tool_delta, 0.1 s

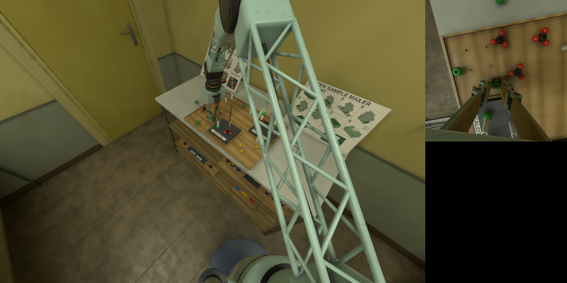R 5 746 764, 0 100 0, 89 0 46, 27. Base. Camera 784, 0 80 60, 100 0 0

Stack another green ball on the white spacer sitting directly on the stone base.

R500500494500500500496 B500500500
